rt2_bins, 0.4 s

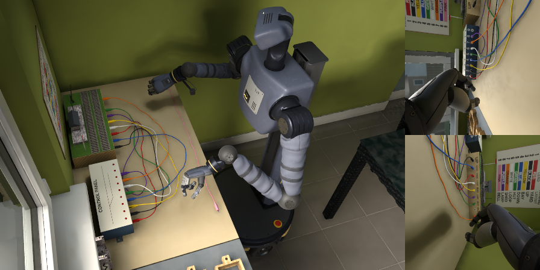R 420 -411 90, 36 -60 -72, 90 44 9, 7, tips 15 31 124, 16 63 126, 6 43 74, -10 41 66, -21 39 59. L 467 202 91, 46 52 -72, -81 58 -10, 8, tips 15 -30 125, 16 -63 126, 6 -44 74, -10 -40 66, -21 -39 60. Base. Camera 798 962 1413, -29 -59 -76, -92 38 5

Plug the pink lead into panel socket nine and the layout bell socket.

0 84 88 116 144 139 78 236 128 128 128 128 128 128 128 128 128 128 128 128 128 128 128 87 146 116 114 142 179 233 128 128 128 128 128 128 128 128 128 128 128 128 128 128 128 128 128 128
